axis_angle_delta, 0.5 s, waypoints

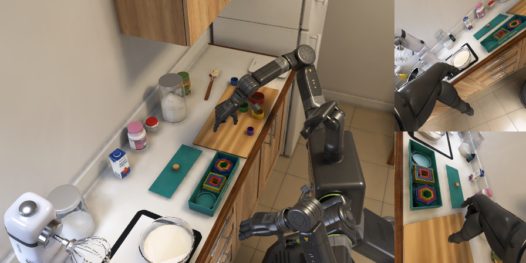R 448 -244 155, 6 -14 -99, 87 49 -2, 58, tips 15 -3 125, 15 97 126, 6 44 74, -10 40 66, -21 39 59. L 302 374 283, 0 0 -100, -94 34 0, 96, tips 15 12 123, 21 -106 124, 4 -106 125, -13 -107 122, -28 -104 102. Base. Camera 372 1023 1331, 11 -72 -69, -99 -10 -6

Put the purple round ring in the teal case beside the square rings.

right position: -7.7 -14.7 1.3; rotation: 0.23 0.03 -0.97 10.3; thumb: 0.0 0.1 0.0; index: 0.0 0.0 0.0; middle: 0.0 0.0 0.0; ring: 0.0 0.0 0.0; little: 0.0 0.0 0.0
left position: -0.1 -0.1 0.1; rotation: 0.82 -0.57 0.01 0.1
base: 0.0 0.0 0.0
